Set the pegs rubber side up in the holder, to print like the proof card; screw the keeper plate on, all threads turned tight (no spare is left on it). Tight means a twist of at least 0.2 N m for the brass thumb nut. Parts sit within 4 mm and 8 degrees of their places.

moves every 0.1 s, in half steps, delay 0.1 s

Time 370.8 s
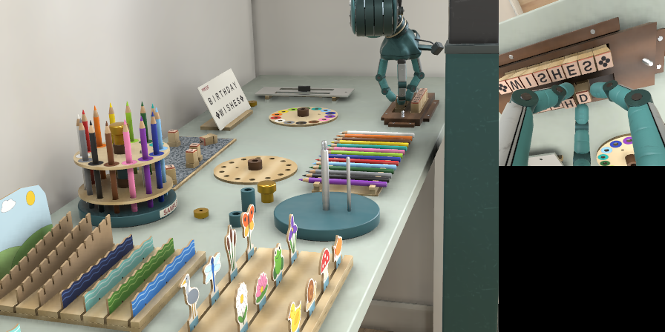C518 R581616726501600503409502458024t500480653i518510652m483510652e556555652

R501472503
R500466500t500499500i501500500m499500500
R489474506503502503500
R477490514507504509500
R456500512513516516500
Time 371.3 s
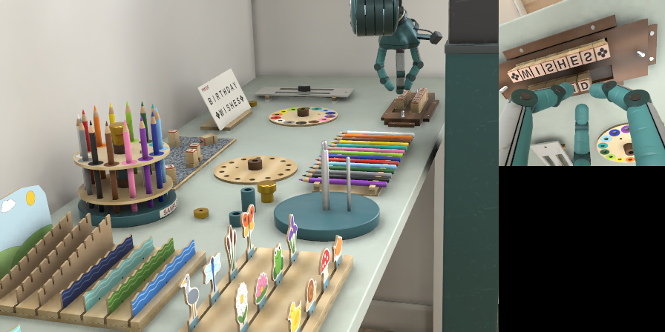C518 R580610728500600505409502459024t500479653i517510652m482510652e556555652

R434502498516532524500
R420500464514546528500
R414498430507554529500
R410498408501554529500
R407498407496550526500
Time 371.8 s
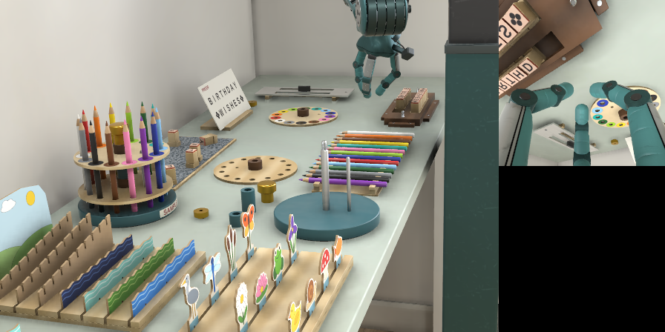C518 R561610720483597519402484493025t500479653i518510652m482510652e559554643

R406498418488552528500
R408498434481554529500
R412496450477560540500
R415496460478566552500
R412498461472568556500
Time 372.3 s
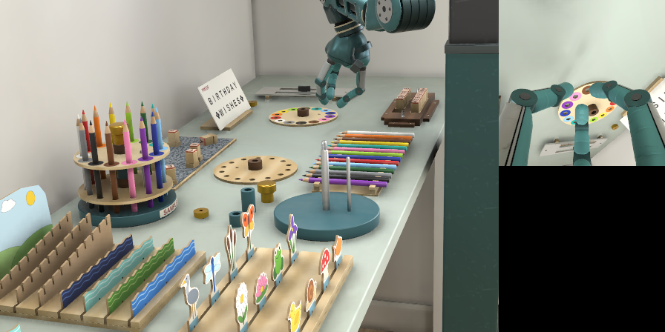C518 R537609702466592520419461543025t500479653i518510652m482510652e569552637

R406500456464564554500
R397500461469534539500
R389502469482496516500
R389502460491476501500
R400502432490476494500
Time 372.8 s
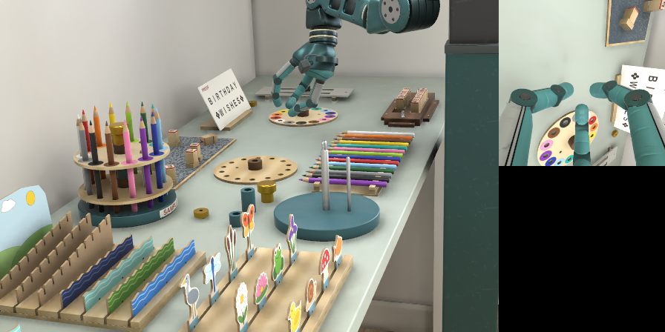C518 R514609692446583516450454573025t500479653i518510652m482510652e571552640

R417504409484490487500
R429506395477506482500
R424508401475518477500
R404510419479522472500
R384508436485526468500
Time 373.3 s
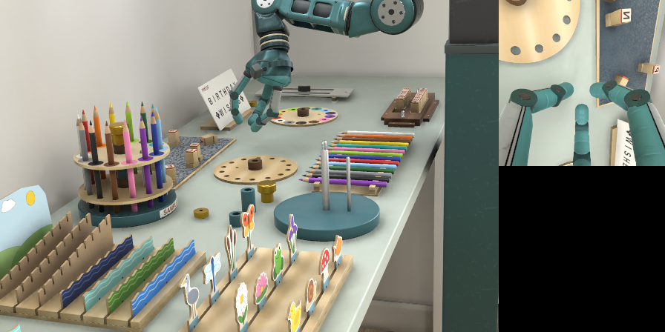C518 R491611668461592501444476579025t500479653i518510652m482510652e568555658

R372506442492532468500
R377504447493542471500
R392504448493554480500
R426504450494556482500
R471504451493546480500
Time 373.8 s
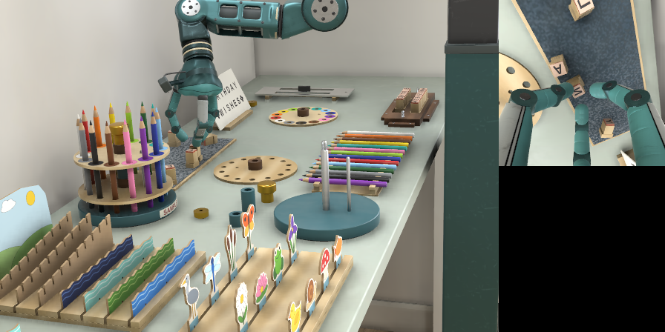C518 R463613653486599504473493596025t500479653i518510652m482510652e534553664

R501504457493530480500
R512504466494516484500
R511504479496506490500
hold
R501500498
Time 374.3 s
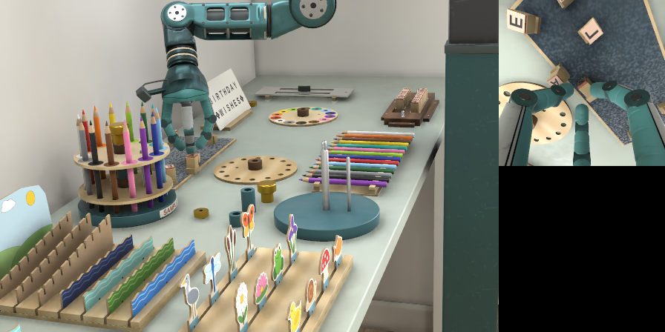C518 R464614645502600501491499600025t500479652i518510652m482510652e527550662

hold
hold
hold
R503486503499504502500
R507468505499510502500
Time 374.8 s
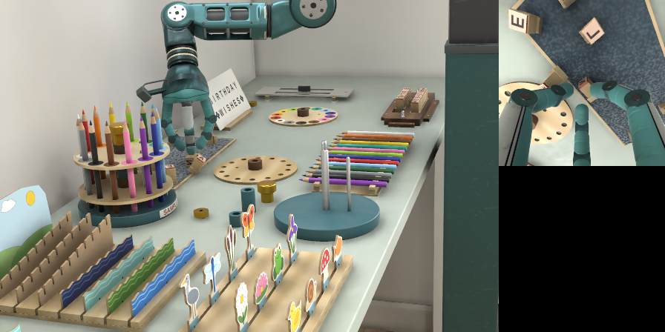C518 R464614645501600501491499600025t500479652i518510652m482510652e527550662

R513450510500516500500
R519436512500520500500
R520428515500522500500
R520426515499524502500
R518434514500522500500
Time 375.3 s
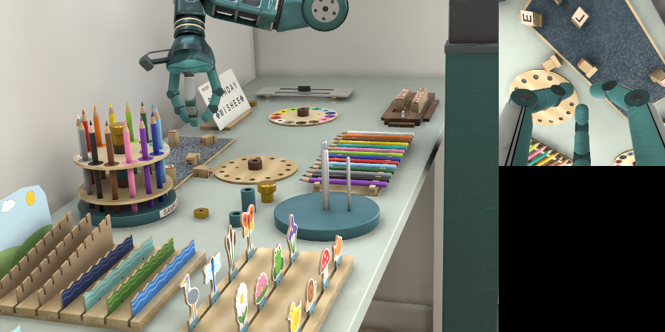C518 R467600647500600500506500600025t500479652i518510652m482510652e533552663

R515444511500518500500
R510460506500512500500
R507472505500508500500
R503486503
R501494503500502500500
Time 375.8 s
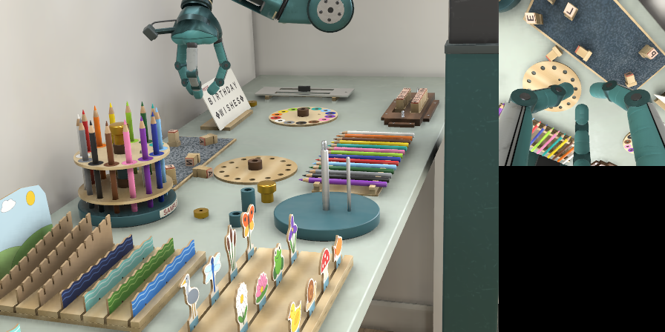C518 R471587650499600500520500598025t500479652i518510652m482510652e536553663

hold
hold
R486508496500510500500
R474516496501518498500
R464522494501526498500
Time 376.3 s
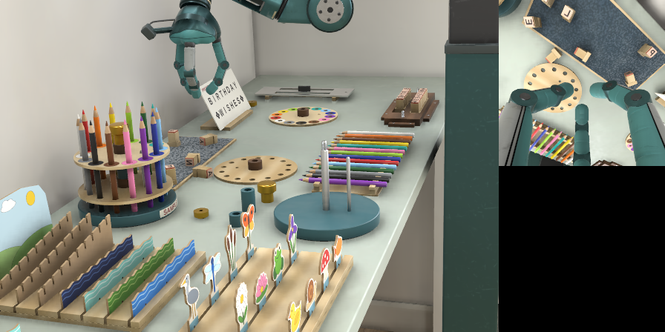C518 R470587650499600500523500597025t500479652i518510652m482510652e536553663

R459526494500530500500
R464522494500526500500
R474516496500520500500
R488508497
hold
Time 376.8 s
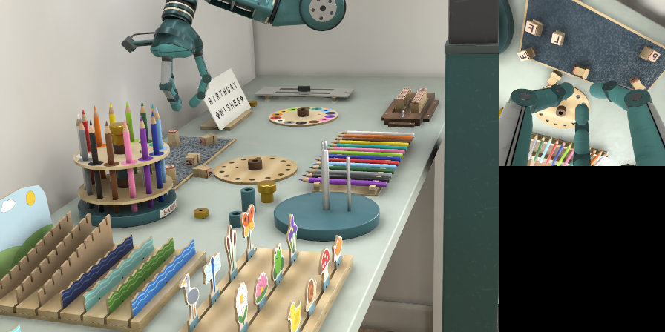C518 R461593648501600500544499590025t500479652i518510652m482510652e532552663

hold
hold
R502512496499494502500t500497500i503502500m497502500
R504528491499488502500
R505548487500482500500t500497500
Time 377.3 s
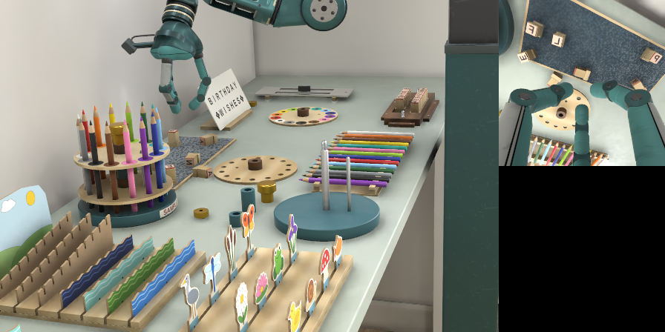C518 R461595648500600500543500590027t500478652i519511652m481511652e533552662

R506560485502478501500
R505560487502480501500
R506550492500486500500
R502534494499490502500
R502522496499494502500
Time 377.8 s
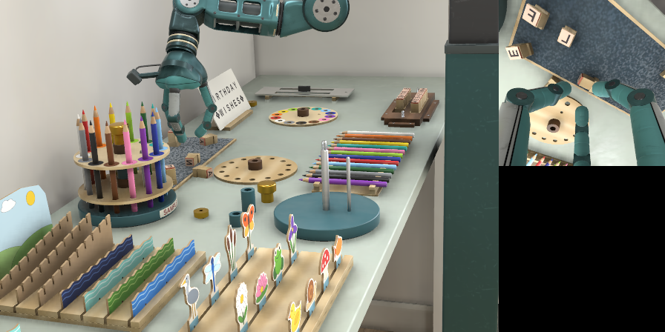C518 R462608645500600501528499596032t500476652i521512652m479512652e534553662

R501512498
hold
hold
hold
R500516500
R500532500499500497500
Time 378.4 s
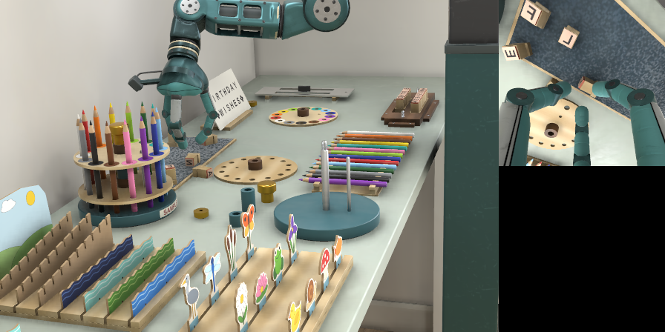C518 R463610644499600500527500596032t500476652i521512652m479512652e534553662

R498540499
R498538499
R500532500
R500522500
R500510500
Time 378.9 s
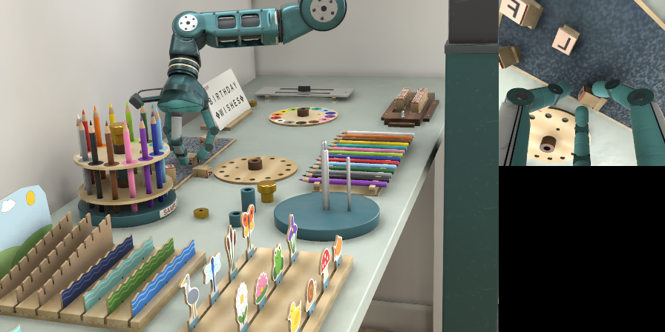C518 R462619644501600500527500596032t500476652i521512652m479512652e532552662

hold
hold
Rt500505500i496498500m504498500
hold
Rt500505500m504498500
Rt500505500i496498500m504498500
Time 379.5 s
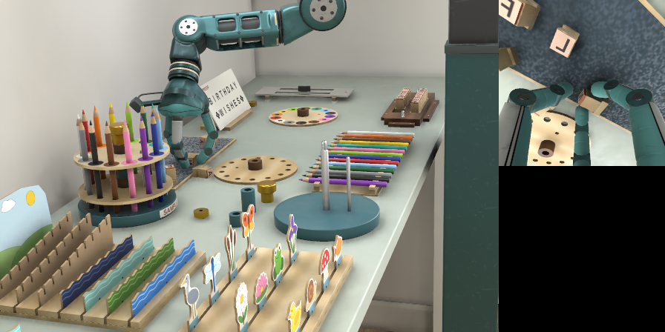C518 R462621644500600500527500596028t500478653i520511652m480511652e532552662

Rt500505500i496498500m504498500
Rt500505500i496498500m504498500
Rt500505500i501500500m500500499
Rt500505500m499500500
Rt500505500
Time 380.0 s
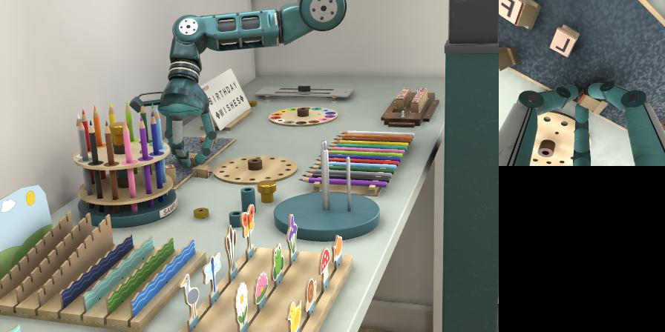C518 R462621644500600500527500596017t500486653i516509653m484509653e532552662

Rt500505500
Rt500505500
Ri499500500m501499500
Rt500503498i494497498m506496497
Rt500506496i490494495m511494495
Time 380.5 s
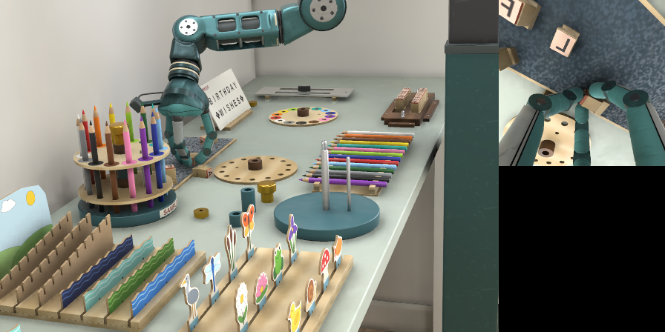C518 R462621644500600500527500596014t500493653i517510653m483510653e532552662

Rt500508495i487493494m513492493
Rt500507496m512493494
Rt500506497
hold
hold
R500482500
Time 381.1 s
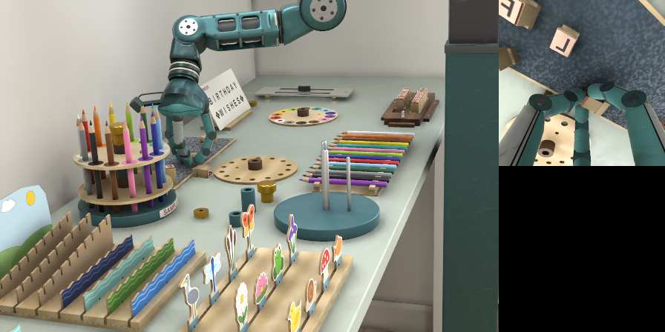C518 R462621644500600500527500596009t500495651i515509652m485509652e532552662

R499468502500498500500
R500470511500488500500
R501484524500474500500
R498492540500456500500
R496496550500444500500
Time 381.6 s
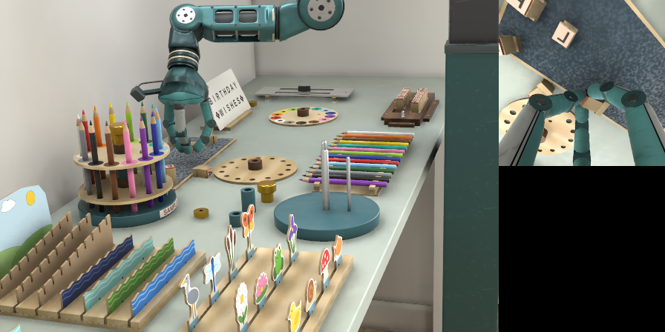C518 R463615647500600500514500599009t500495651i515509652m485509652e531552662

R496500550500444500500
R497502544500452500500
R498504532501464498500
R500506522501476498500
R500514511500488500500
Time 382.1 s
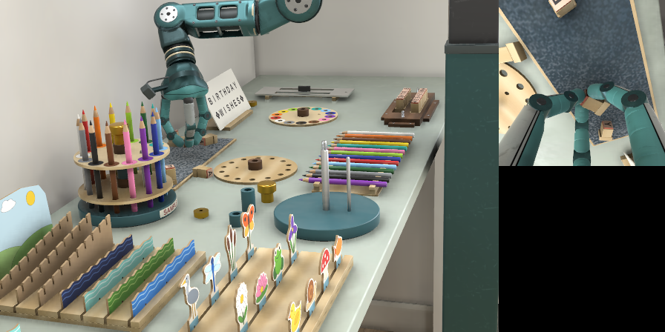C518 R462616658500600500472500596009t500495651i515509652m485509652e522548667

R500522504500496500500
R500522500
R500518500
hold
hold
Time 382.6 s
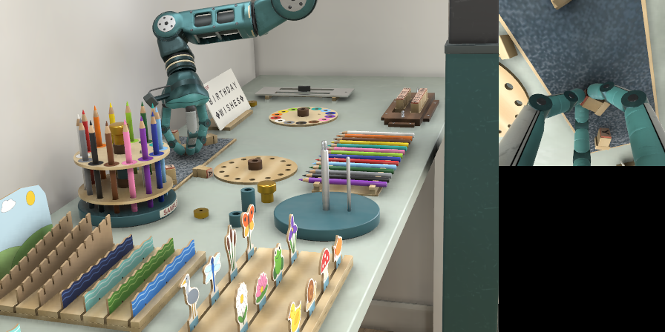C518 R462620659500600500469500595009t500495651i515509652m485509652e520547667

hold
Rt500502499i494496498m506496498
Rt500499500i499500500m501500500
Ri501500500m499500500
Rt500498500i501501500m499501500
Ri502501499m498501499
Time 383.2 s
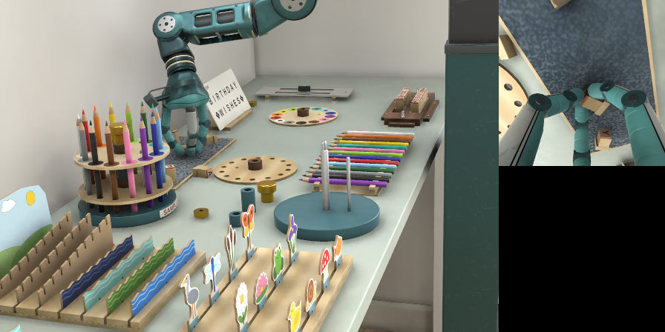C518 R462620659500600500469500595012t500494651i516509653m484509653e520547667

Rt500497500i502501499m498501499
Rt500486501i508504500m493504500
Rt500485501
Ri504503501m496503501
Rt500494500i500500501m499500500
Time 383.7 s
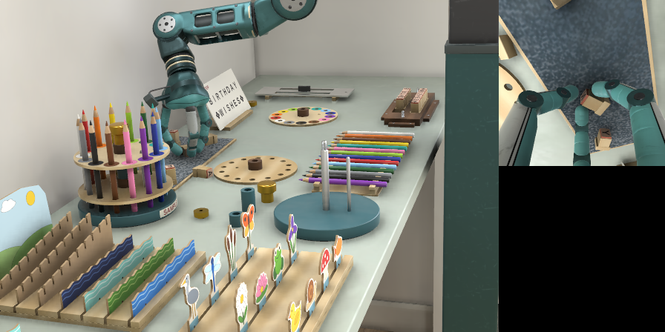C518 R462620659500600500469500595024t500486652i520512652m480512652e520547667

Ri497499500m502499500
hold
Rm502499500
hold
hold
R500492500
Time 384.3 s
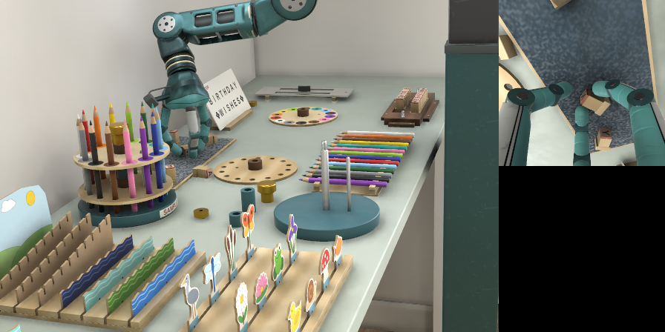C518 R462620659500600500469500595031t500477652i521512653m479512653e520547667

R500480500
R500470500
R501468498502502501500
R503474499505508504500
R503484497511516511500
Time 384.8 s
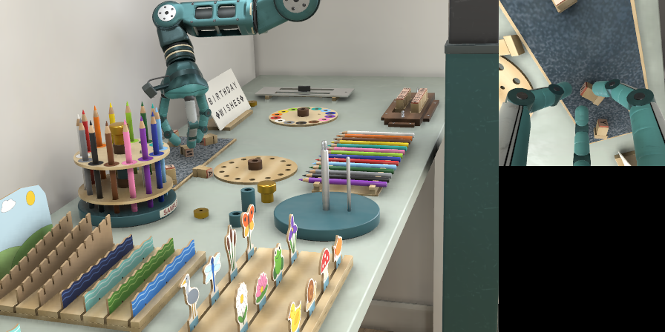C518 R462614659499600501470499596031t500477652i521512653m479512653e521548667

R503490497518528520500
R504494495523538527500
R505496493531548535500
R506496492536554539500
R506498492538558540500
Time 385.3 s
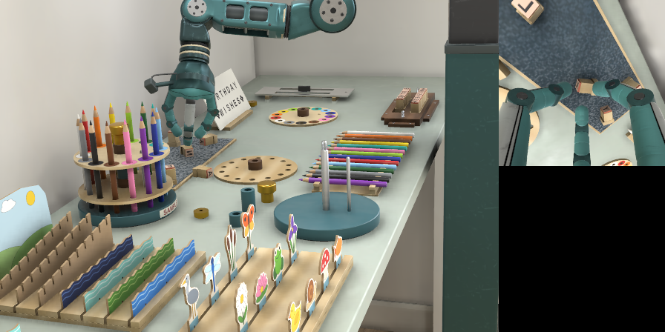C518 R462612659484597520499480598031t500477652i521512653m479512653e537553663

R503502493537558541500
R501504492533554540500
R501506492530548536500
R500506494526540530500
R500506496520532524500
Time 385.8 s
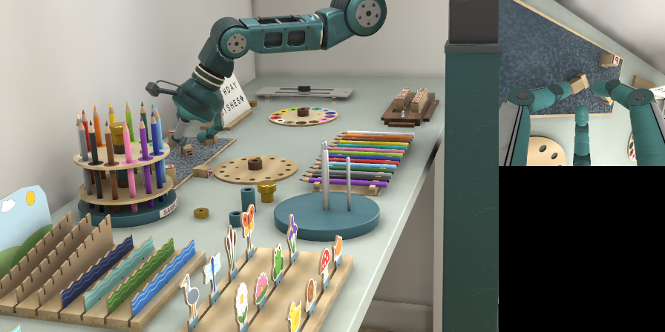C518 R463612658473574562557461572031t500477652i521512653m479512653e550556659

R499506497515524517500
R499506497511516511500
hold
R502502501501502503500
hold
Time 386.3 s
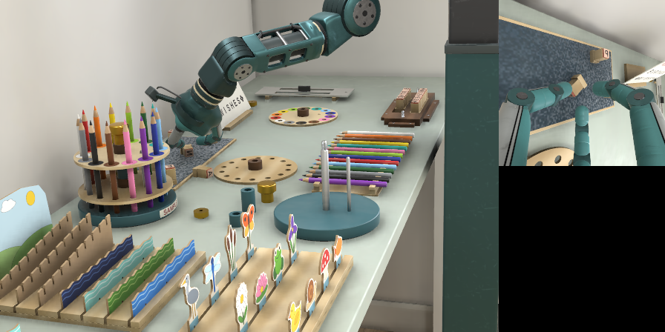C518 R462613657476564573572461558031t500477652i521512653m479512653e546555656

hold
R495514511500502500500m501500500
R492528520t500503499i495497498m505497498
R492532520t500501500i498499500m501499500
R493526517t500502499i496498498m504498498
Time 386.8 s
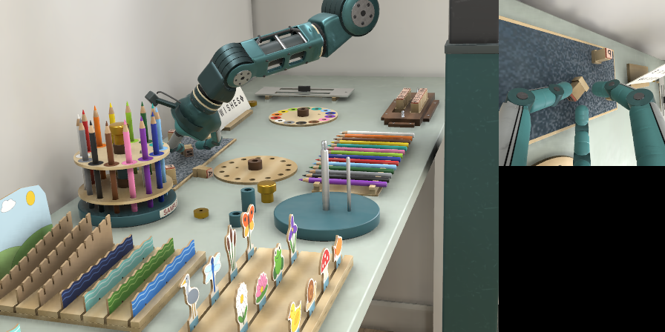C518 R462617660476564573573462557027t500478652i519511652m482511652e545555656

R498514510498500499500t500499501i501501501m499501501
R500504504
R500500500500500500500
hold
hold
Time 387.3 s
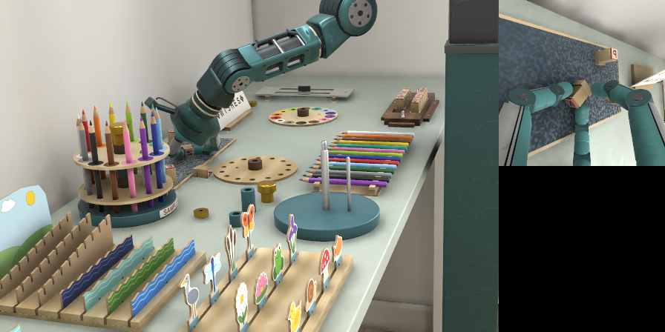C518 R461620662477564573573462557028t500477653i519511653m481511653e544555656

Rt500503500i497499500m503499500
Rt500505500i495497500m505497500
Rt500505500
Rt500505500i495497500m505497500
Rt500500499i495497500m500500499
Rt500500499i495497500m500500499
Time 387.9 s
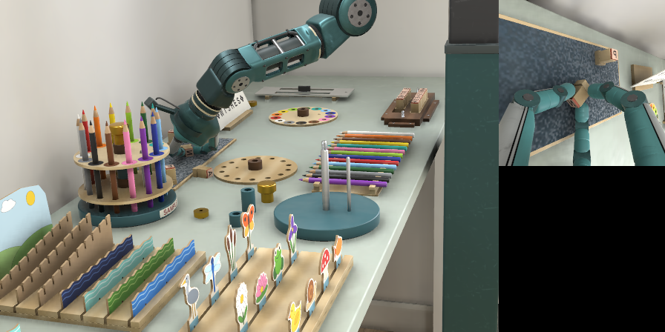C518 R461620662477564573573462557019t500481653i515508653m484509653e544555656

Ri495497500
Ri495497500
Ri495497500
Ri495497500
Rt500503499i497498497m504498498
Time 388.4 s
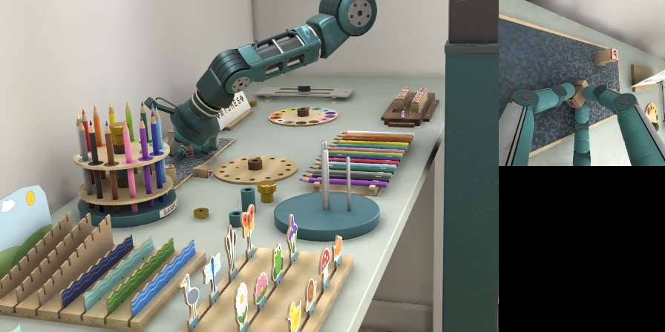C518 R461620662477564573573462557015t500481652i508505653m484509653e544555656

Rt500506498i494496495m508495496
Ri494496495m509495496
Rt500506498
Rt500506497m508495496
Ri496498498m507495497
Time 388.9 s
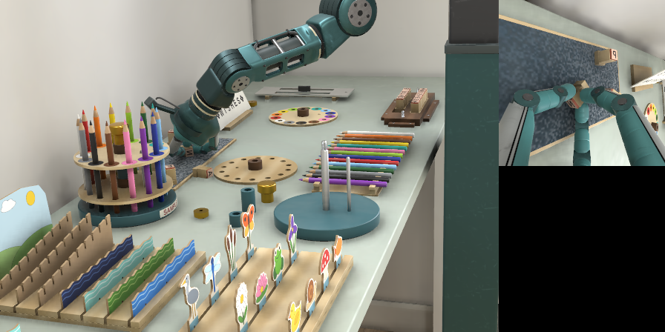C518 R461619662477564573573462557011t500482652i505503651m485509652e544555656

hold
R500500500
R500490500
R500480500
R500466500m508495496
R502460501498502499500
R500468500489504500500i498499499m508494496
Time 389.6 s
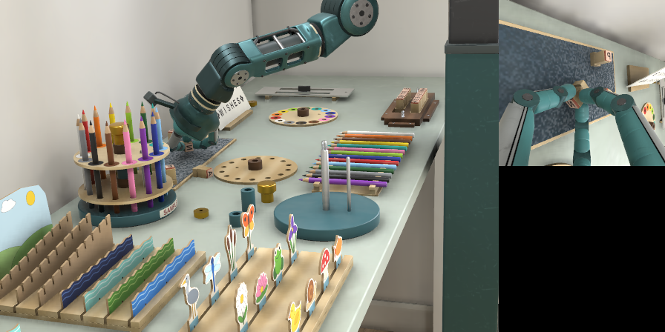C518 R461616662477564573573462557010t500482652i504502651m485509652e546555656

R501482498476510501500m507494496
R503492499462516504500m507494496
R504494500449520503500m507494496
R507494499438524502500m507494496
R508494497433528505500i499499500m507493496
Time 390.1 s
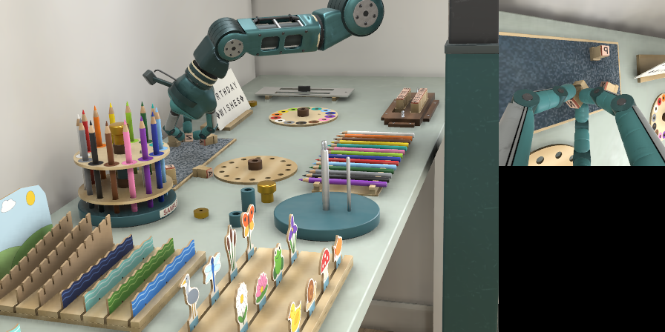C518 R462611661481578560578475557010t500482652i504503651m485509652e549555659

R508496497429528505500m507493496
R505498498429528505500m507493496
R507500499429528503500t500506497m507493495
R508502497429528503500m507493495
R508504497433526505500m507493495
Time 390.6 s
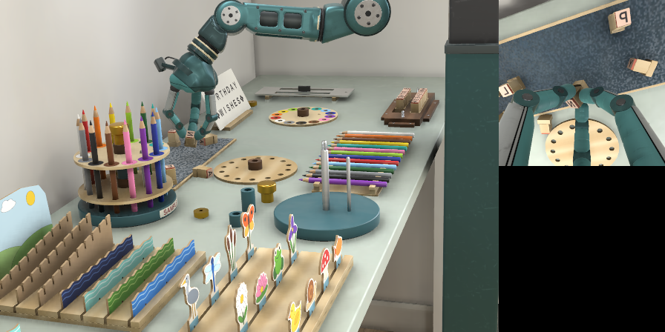C518 R464611659487599501592512538010t500482652i504503651m485508652e554556662

R508506497439524505500t500507497m507493496
R506506496448520504500m507493496
R504506495458516502500m507493496
R503506497469512502500m507493495
R503508497478508502500i499499499m507492495
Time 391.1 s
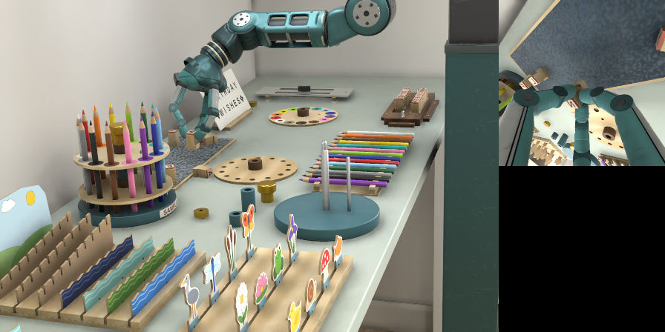C518 R466612657479587456596527508010t500482652i504503651m485508652e556556662

R503518499m507492495
R500528500m507492496
R500522500500500500500i500499500m507492496
Rm507492496
Rm507492496
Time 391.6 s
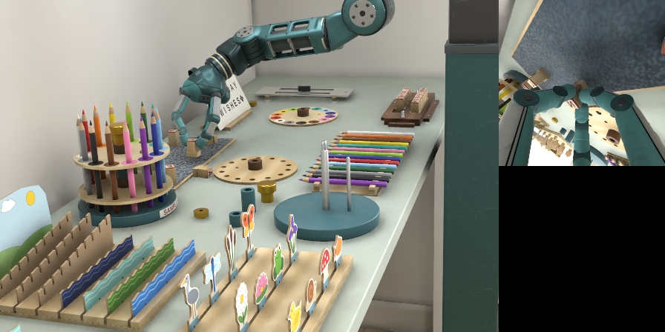C518 R466616656477582448596529502010t500482652i505503651m485508652e555556663

Rm507492496
R500502500m507492495
R500506500m507492495
R498508499m507492495
R501510498m507492496
R501508498m507492496
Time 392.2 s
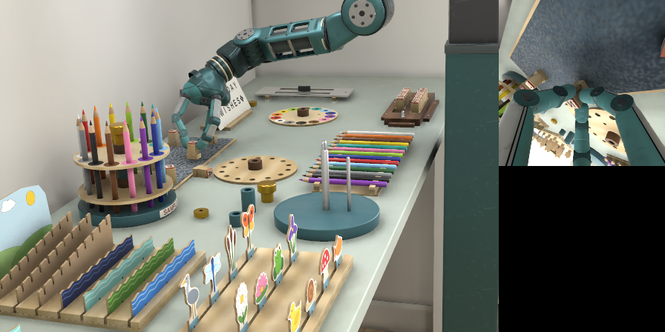C518 R466617656477582448596529502010t500482652i505503651m486508652e555556663

R500506500m507492496
Rm507492496
Rm507492496
Rm507492495
Rt500506498m506494497
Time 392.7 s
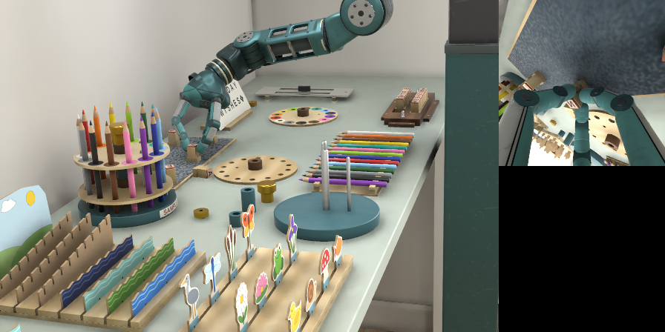C518 R466619656477582448596529502010t500482652i505503651m485508652e554556663

Rt500502499m502498499
Rt500499500i501500500m499500500
Rt500499500i501501500m499501500
Rt500498500i502501500m499501500
Rt500498499i503502500m498501499
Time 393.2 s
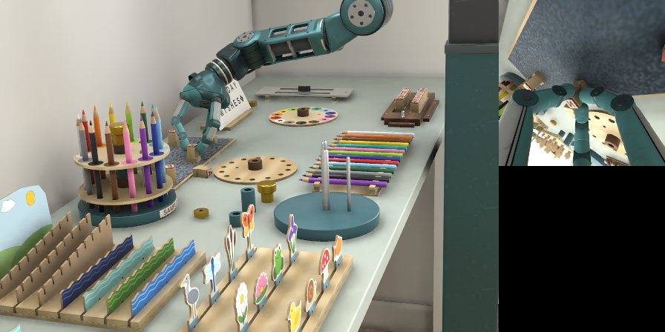C518 R466619656477582448596529502013t500481652i505503651m484509652e554556663

Rt500495500i506504501m496503500
Rt500492500i514508501m493504500
Rt500494501i514508501m495503501
Rt500498500
Rt500501500
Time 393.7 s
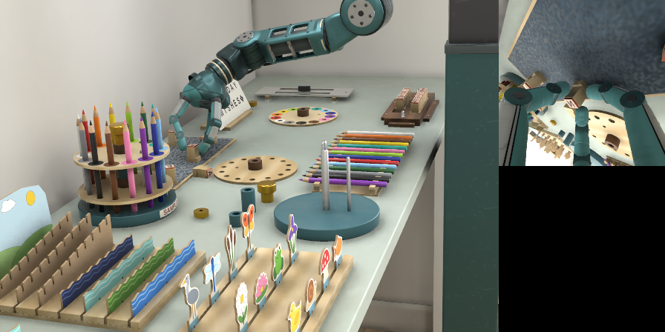C518 R466619656477582448596529502030t500473652i516509652m478513652e554556663

Ri503502500
hold
hold
R503486508
R507468514i501501501
R509448519
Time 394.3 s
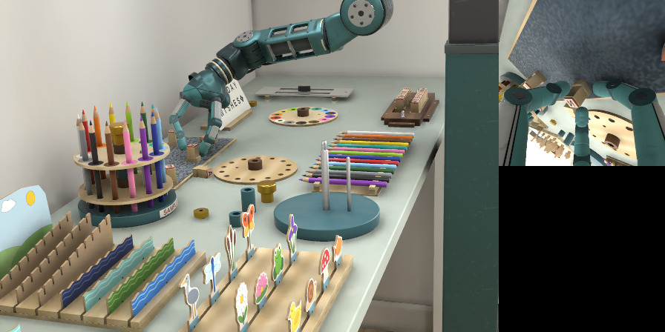C518 R466618656477582448596529502035t500474652i522513652m478513653e555556663

R510436517
R506436511
R501448503
R498472499
R500490500
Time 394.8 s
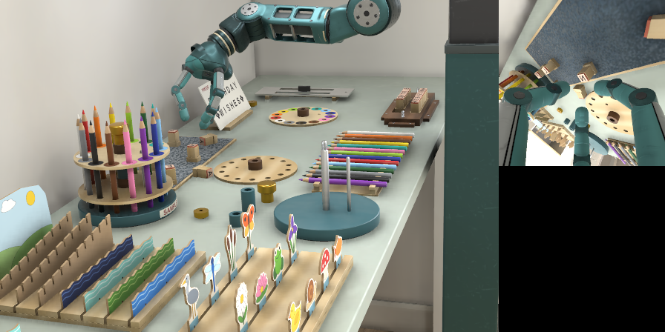C518 R468604660476582448596529502036t500474652i523513653m478513653e558556662

hold
hold
R498500490506488502500t500497501i502501500m498501500
R497500481516472504500
R495500470526456506500t500497500m498501500
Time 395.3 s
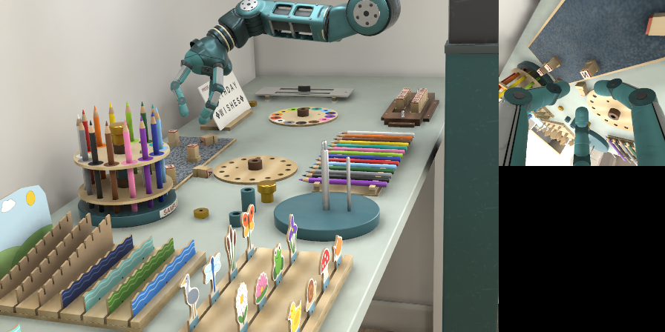C518 R468602659478583448596529505036t500474652i523513653m477513653e557556662

R494504463533442509500
R493508454540430512500
R493512449542424513500
R494514446544420514500
R494514446544420514500
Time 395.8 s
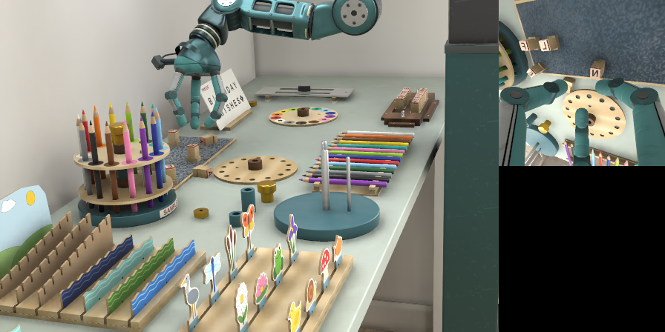C518 R467604650492595469575526561041t500471652i525514653m476514653e549555664

R495514450540428512500
R494516456537436511500
R498516462530446510500
R500514470523456507500
R500510480516468504500
